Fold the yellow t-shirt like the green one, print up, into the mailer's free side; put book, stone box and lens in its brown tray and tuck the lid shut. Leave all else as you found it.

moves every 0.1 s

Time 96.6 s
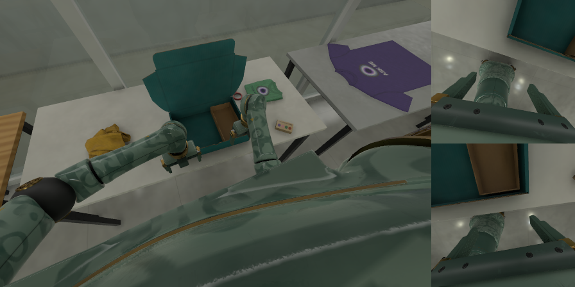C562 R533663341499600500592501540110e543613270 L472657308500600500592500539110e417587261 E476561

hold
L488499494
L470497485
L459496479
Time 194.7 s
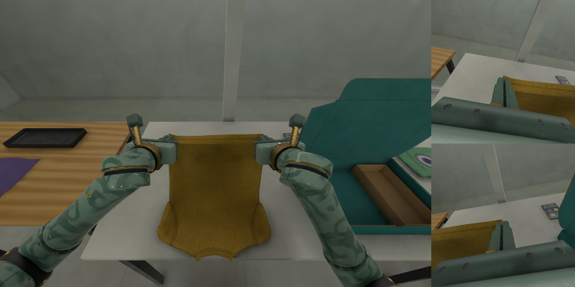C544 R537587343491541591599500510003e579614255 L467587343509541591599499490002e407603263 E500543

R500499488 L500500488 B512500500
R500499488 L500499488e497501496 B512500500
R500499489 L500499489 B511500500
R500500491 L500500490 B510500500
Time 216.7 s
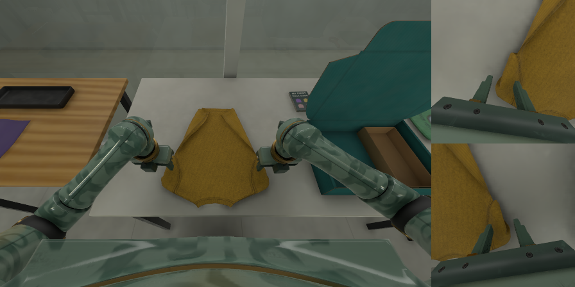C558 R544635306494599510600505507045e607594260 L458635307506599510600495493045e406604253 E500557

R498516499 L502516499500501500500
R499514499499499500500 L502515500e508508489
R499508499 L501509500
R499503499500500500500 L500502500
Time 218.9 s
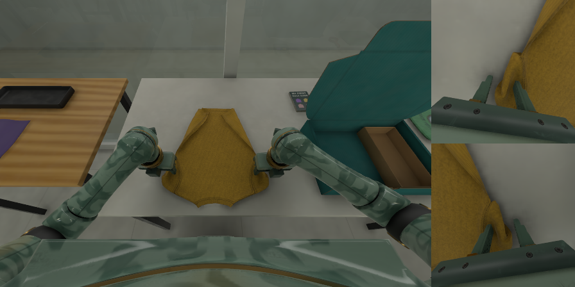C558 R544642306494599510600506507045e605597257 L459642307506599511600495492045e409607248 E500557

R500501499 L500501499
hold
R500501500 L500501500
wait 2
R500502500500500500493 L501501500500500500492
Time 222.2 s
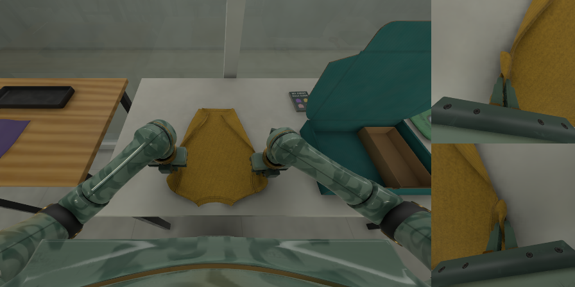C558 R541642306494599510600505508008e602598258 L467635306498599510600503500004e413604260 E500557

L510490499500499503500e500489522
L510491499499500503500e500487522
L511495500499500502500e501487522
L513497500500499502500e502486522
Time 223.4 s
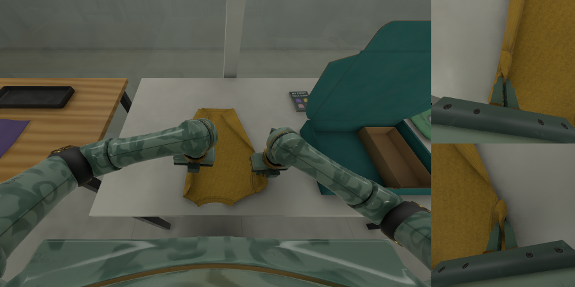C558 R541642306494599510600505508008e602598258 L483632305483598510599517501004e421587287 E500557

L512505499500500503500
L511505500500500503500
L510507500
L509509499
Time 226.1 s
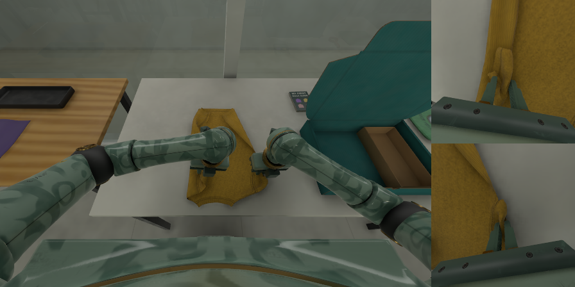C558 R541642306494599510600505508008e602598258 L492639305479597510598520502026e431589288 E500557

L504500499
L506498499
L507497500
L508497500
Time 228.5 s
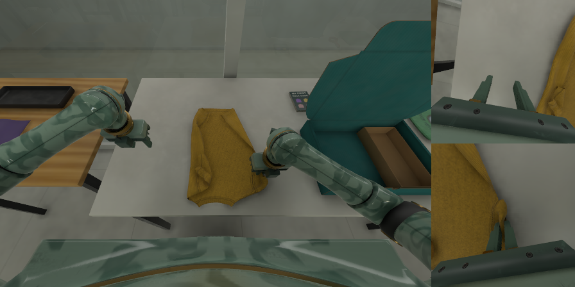C558 R541642306494599510600505508008e603598258 L440621322500598517600500500045e384578266 E500557

hold
hold
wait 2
R500500500
R500501500
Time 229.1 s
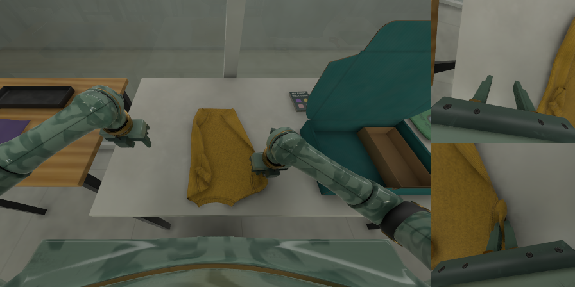C558 R541642306494599510600505508008e602598258 L440621322500598517600500501045e384578266 E500557

R500501500500500500495
R500500499500501500500 L500499500
R498496499500503498500
R495492499500504497500
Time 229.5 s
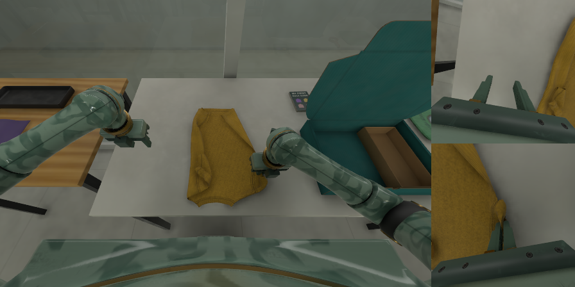C558 R540641305495599510600504506004e602598259 L440621322500598517600500501045e384578266 E500557

R494490500500505497500
R494489500500505496500
R492489499500503496500
R491490499500501497500
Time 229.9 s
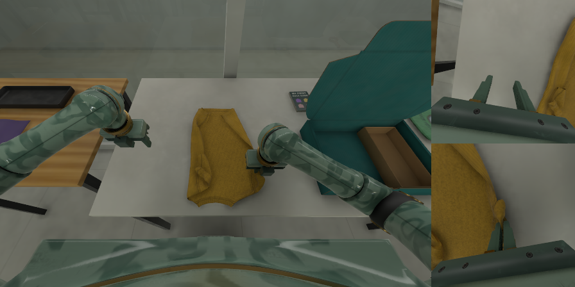C558 R538637305501599511600499499004e598598264 L440621322500598517600500501045e384578266 E500557

R490490499500500497500
R490490499500500497500
R490491499500501497500
R489492499500501497500
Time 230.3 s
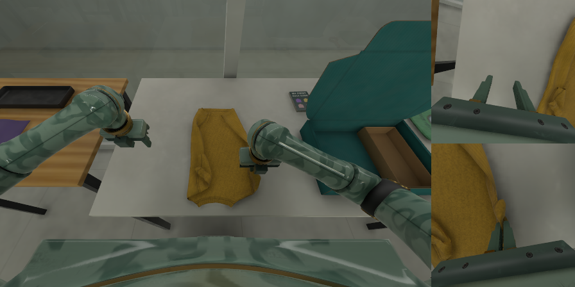C558 R533633305506599511600494499004e594596271 L440621322500598517600500501045e384578266 E500557

R488494499500500497500e491491518
R486496499499500498500e491488520
R486498499499500498500e490486521
R485498499500500497500e488486521
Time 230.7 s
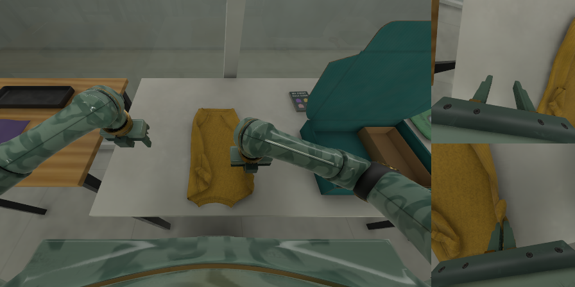C558 R528631305510599510600491499004e590591279 L440621322500598517600500501045e384578266 E500557

R485498499500501497500e486489518
R486499499500501497500e486489517
R487501499500500497500e486489515
R487504499500500497500e485494511
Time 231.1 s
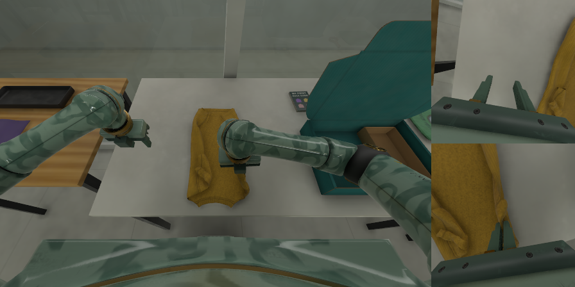C558 R521631304515598510599485498004e584586287 L440621322500598517600500501045e384578266 E500557

R488505499500500497500
R488505499500500498500
R488505499500501498500
R488506499500501497500
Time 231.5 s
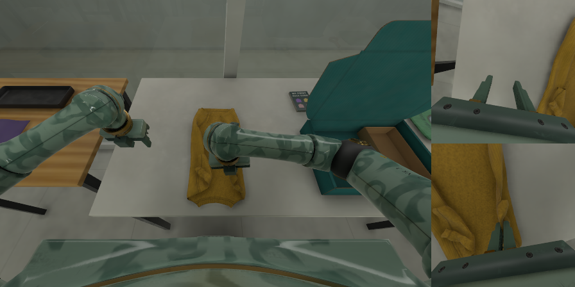C558 R515633304519598510598481497004e577585290 L440621322500598517600500501045e384578266 E500557

R489507500
R490508500
R490508499
R490508499
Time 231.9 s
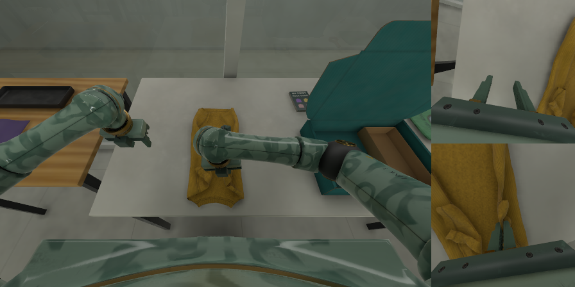C558 R511636304521597510598479497004e571587289 L440621322500598517600500501045e384578266 E500557

hold
R498501499
hold
hold
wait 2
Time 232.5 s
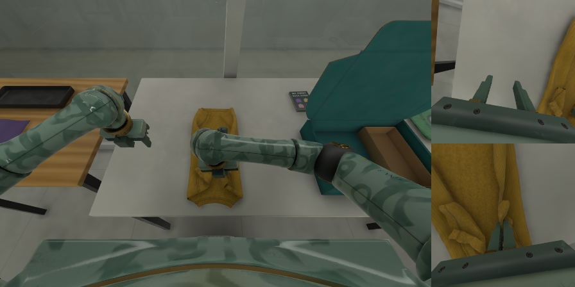C558 R509638304521597510598479497004e569588289 L440621322500598517600500501045e384578266 E500557

R500500500500500500510
R499501500500500500513
R499501500
R499501500500500500509
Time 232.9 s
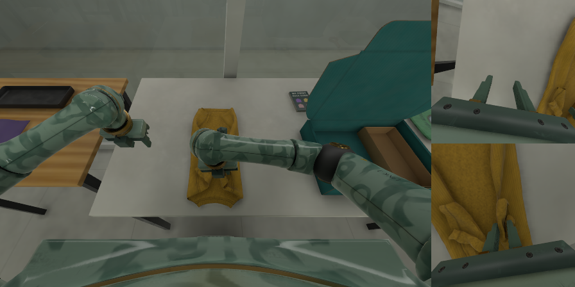C558 R509639304521597510598479497017e569588289 L440621322500598517600500501045e384578266 E500557

R499501500
R498501499
R496500499
R494498500
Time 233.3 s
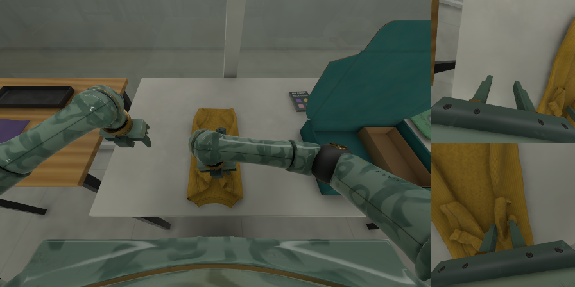C558 R508639304521597510598479497026e568588288 L440621322500598517600500501045e384578266 E500557

R493497500
R492497500e492501499
R492497500
R493496499
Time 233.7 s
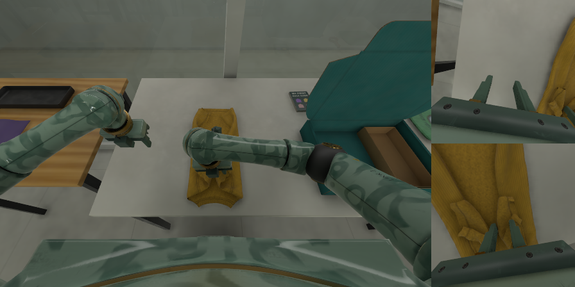C558 R504638304521597510598479497026e565588289 L440621322500598517600500501045e384578266 E500557

R496487500501499504500
R499478500501498508500
R500473499500498509500
R504474500500499508503
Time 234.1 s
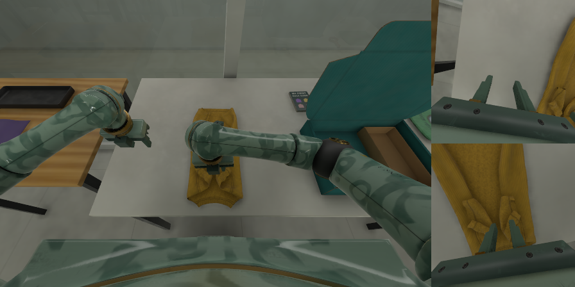C558 R503631304513599511599487499026e568585291 L440621322500598517600500501045e384578266 E500557

R519483505500500505500e527497498
R536492509501500503504e537502491
R544495510502500502500e543501487
R545496511502500501504e542499485
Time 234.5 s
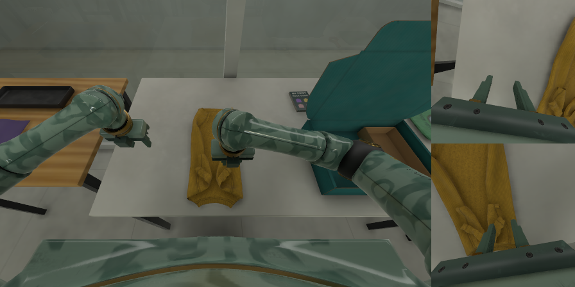C558 R516624307505599513600495499033e583585288 L439621322500598517600500501045e384578266 E500557

R544496511501499501500e540498482
R544496510501499501504e539497480
R545495511502500501500e538496479
R544495511502500501504e536495478
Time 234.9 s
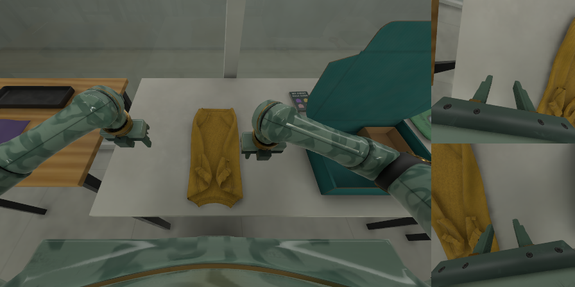C558 R533623312503599515600497500041e601584279 L440621322500598517600500501045e384578266 E500557

R544495511502500502500e533493476
R541495510
R525497506501500500500
R508499502
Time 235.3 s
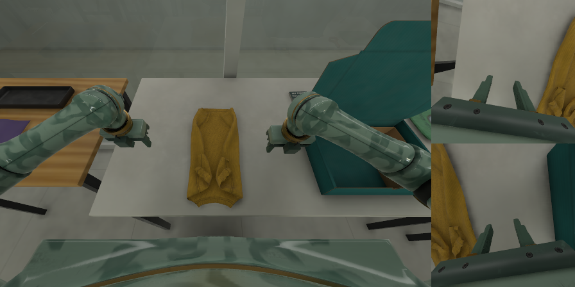C558 R552621317500598517600500500045e613580270 L439621322500598517600500501045e384578266 E500557

hold
hold
R500500499
hold
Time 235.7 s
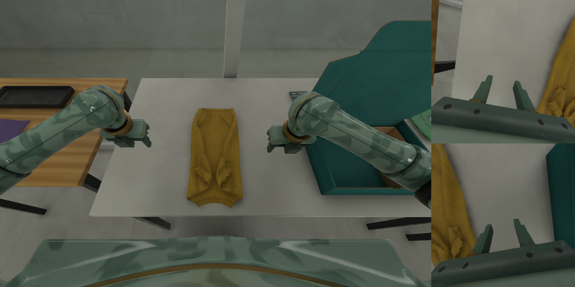C558 R552621317500598517600500500045e613580270 L439621322500598517600500501045e384578266 E500557

R500500499
R500500499
R500500499
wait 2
R488500512503500500507
R475501524505500500514
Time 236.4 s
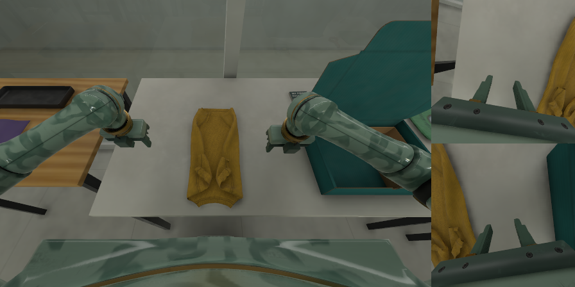C558 R550621319500598519600500500052e611581272 L439621322500598517600500501045e384578266 E500557

R471501529506500500500
R471500530506500500507
R472500529506500501500
R471499529506500501507
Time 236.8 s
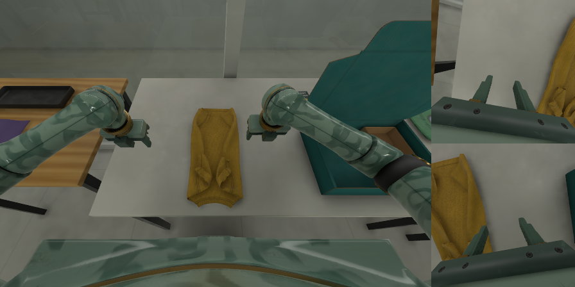C558 R538622331500596527600500500066e598585280 L440621322500598517600500501045e384578266 E500557

R471500529506500500500
R471500529507500500507
R472500529507500500500
R472499529507500500507
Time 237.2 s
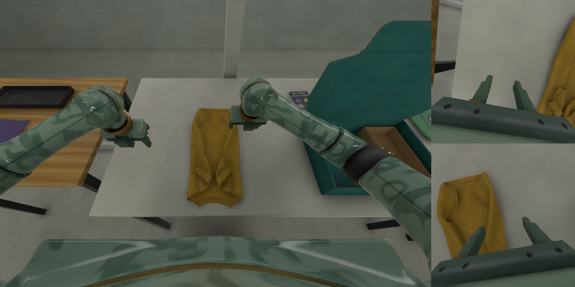C558 R527622343500594534600500500080e585586287 L440621322500598517600500501045e384578266 E500557

R471500529507500501500
R471501529506500501500
R474509526506499500500
R478517523507499500500
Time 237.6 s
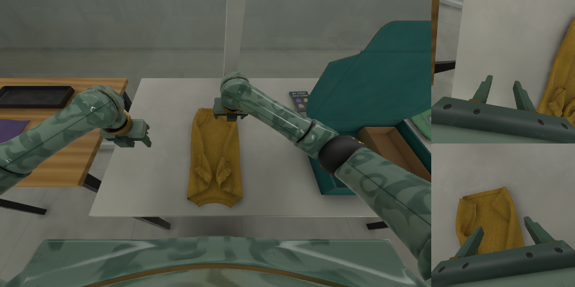C558 R513624357500591543600500500087e571584291 L440621322500598517600500501045e384578266 E500557

R479520522507500501500
R479521522506500501500
R479521522506500500500
R480519520506500500500
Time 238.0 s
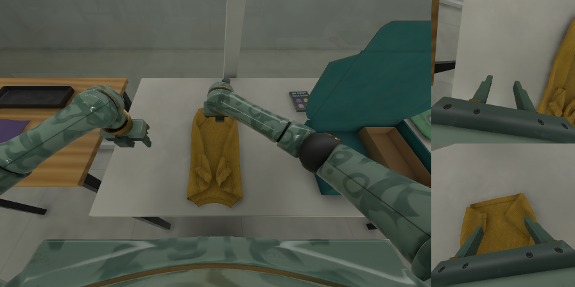C558 R504634366500587550600500499087e559583293 L440621322500598517600500501045e384578266 E500557

R488511512504499500500
R496503504
hold
hold
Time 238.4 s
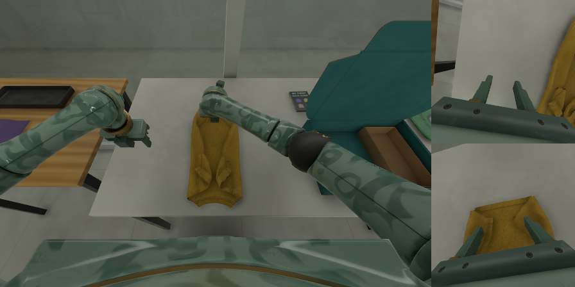C558 R500637370500585553600500500087e555583293 L440621322500598517600500501045e384578266 E500557

hold
R500501500
R500503499
R500504499
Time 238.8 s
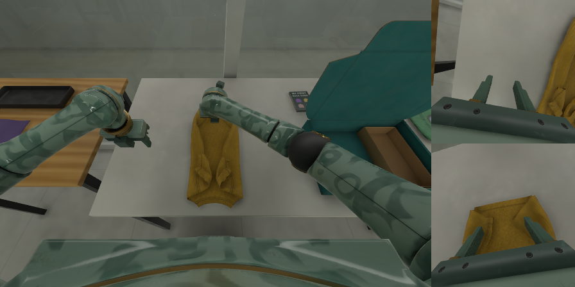C558 R500638370500585553600500500087e555583293 L440621322500598517600500501045e384578266 E500557

R500504500
R500503500
R500503499
R501503499
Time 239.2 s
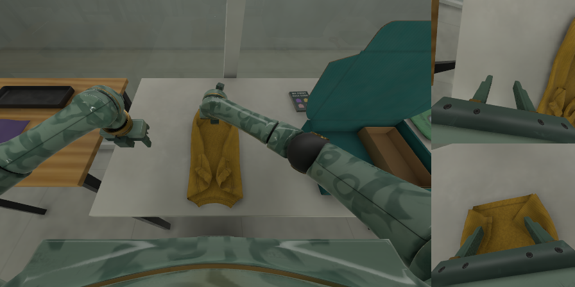C558 R500640370500585553600500500087e554583292 L440621322500598517600500501045e384578266 E500557

R501503500
R500503500
R500503500
R500504500
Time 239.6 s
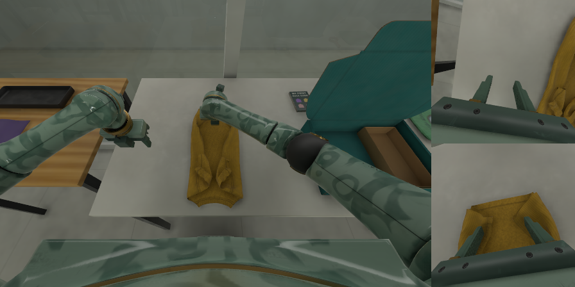C558 R500641370500585553600500500087e554583292 L440621322500598517600500501045e384578266 E500557

R500499499
hold
hold
hold
hold
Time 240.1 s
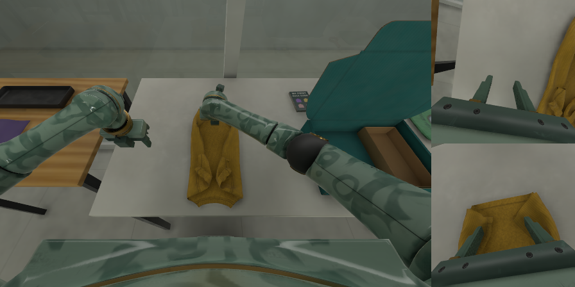C558 R500641370500585553600500500087e554583292 L440621322500598517600500501045e384578266 E500557

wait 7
R500500502
R500500504
R500500505
R500499505
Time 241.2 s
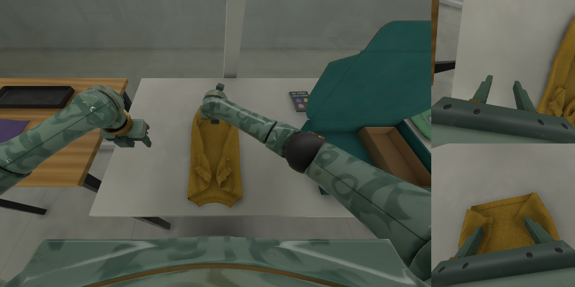C558 R501641371500585553600500500087e552583293 L440621322500598517600500501045e384578266 E500557

R500498505
R500499505
R500498505
R501498505
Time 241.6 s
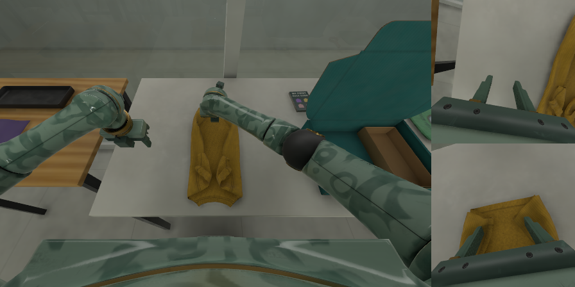C558 R500640373500585553600500500087e551581293 L440621322500598517600500501045e384578266 E500557

R500498504
R500499504
R500500505
R500500506
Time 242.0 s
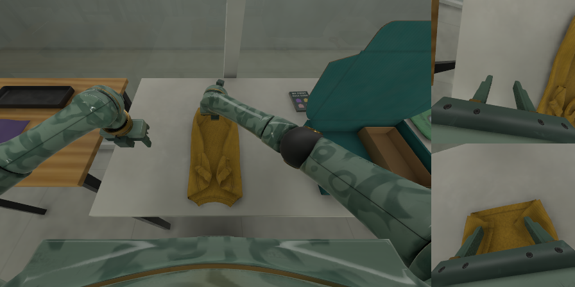C558 R500640376500585553600500500087e549579294 L440621322500598517600500501045e384578266 E500557

R500500504
hold
R500499500
hold
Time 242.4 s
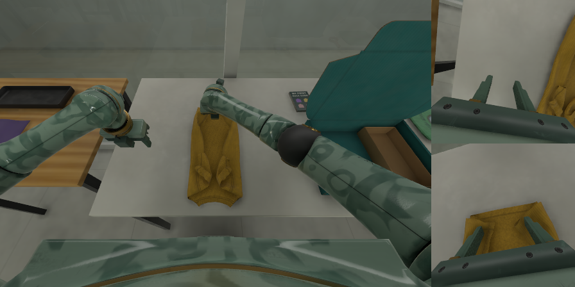C558 R500640377500585553600500500087e547579294 L440621322500598517600500501045e384578266 E500557

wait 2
R500499499
R500495497500500500503
R501492495500500500507
R501490494
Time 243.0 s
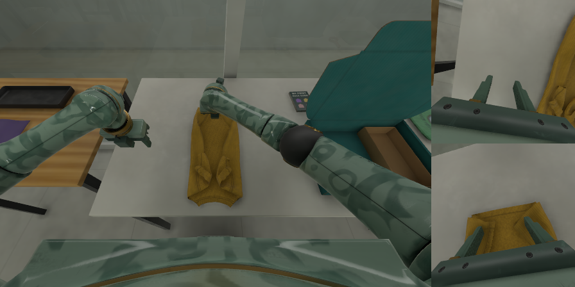C558 R500638376500585553600500500087e549579294 L440621322500598517600500501045e384578266 E500557

R500490493499500500509
R500495487494500500500
R501501481489501500500
R502504478487501500500
